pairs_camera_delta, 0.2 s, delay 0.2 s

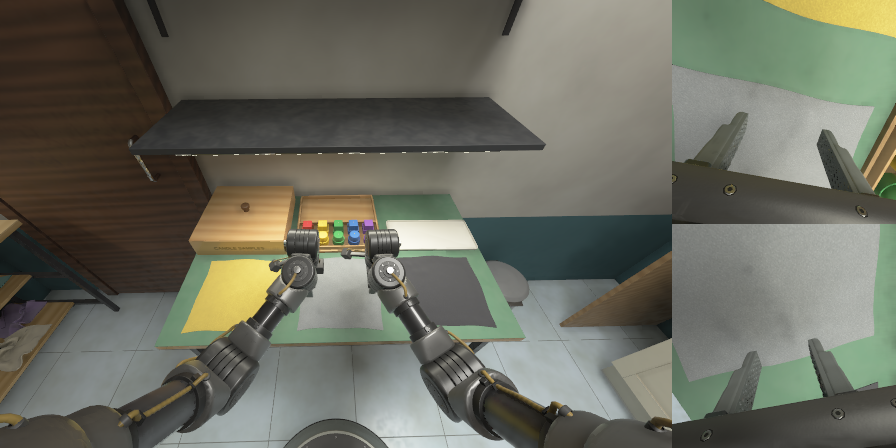R 110 177 779, 0 62 79, 0 -79 62, 50. L -79 177 777, 0 62 78, 0 -78 62, 73. Base. Head 0 46. Camera 1515, 0 -70 -72

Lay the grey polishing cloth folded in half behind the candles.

R: position x=+0 y=+19 z=+15 rotation rx=-4.5 ry=+0.0 rz=+0.1 | L: position x=+0 y=+20 z=+15 rotation rx=-4.5 ry=+0.1 rz=-0.1 grip=-23 | base forward=+0 left=+0 turn_left=+0.0 | head pan=+0.0 tilt=+0.1
